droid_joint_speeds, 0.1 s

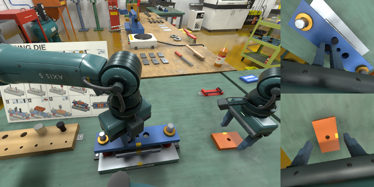R joints 92 90 -94 132 -91 89 135, 305 -351 49, 0 0 -100, 100 -4 0, 76. L joints 101 15 -90 118 -80 88 -48, 305 -6 105, 2 1 -100, 49 -87 0, 13. Torso joints 339. Base. Head -8 40. Camera 113 -12 426, 76 -11 -64, -14 -99 0

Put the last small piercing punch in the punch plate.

[0.00, 0.00, 0.00, 0.00, 0.00, 0.00, 0.00, 0.31, 0.00, 0.00, 0.00, 0.00, 0.00, 0.00, 0.00, 0.79, 0.000, 0.000, 0.000, 0.00, 0.00, 0.00]
